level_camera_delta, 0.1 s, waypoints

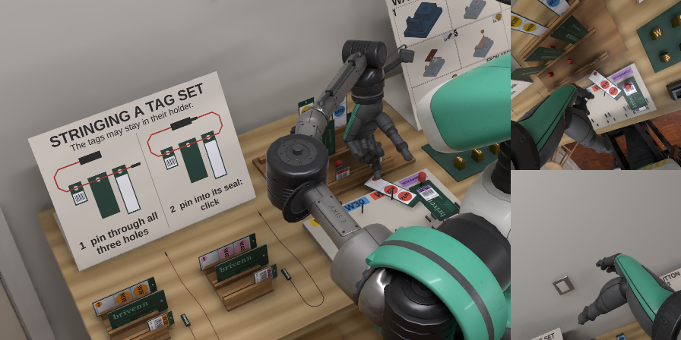R 186 671 1222, -92 34 21, 10 -31 94, 96, tips 15 -12 123, 21 106 124, 4 106 125, -13 107 122, -28 104 102. L 189 1028 1081, 40 59 -70, 41 -80 -43, 70, tips 15 12 123, 15 -103 125, 6 -44 74, -10 -40 66, -22 -39 60. Camera 1995, -5 69 73, 100 7 0

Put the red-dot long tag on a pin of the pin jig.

L500501500503503499489t501487502i500503501m500500499r500499499l500500499
